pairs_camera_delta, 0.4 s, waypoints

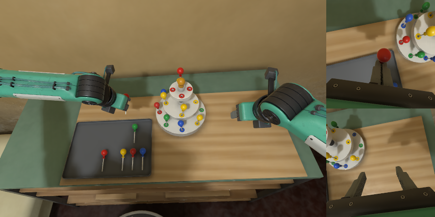R 265 19 590, 5 13 99, 100 -6 -5, 70. L -149 -9 719, 25 22 94, 92 26 -31, 2. Base. Camera 763, -7 -55 -83

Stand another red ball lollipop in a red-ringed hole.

R: position x=+0 y=+1 z=+0 rotation rx=+0.0 ry=-0.1 rz=+0.0 | L: position x=+118 y=-56 z=-40 rotation rx=+23.3 ry=+16.8 rz=+1.6 grip=-2 | base forward=+0 left=+0 turn_left=+0.0
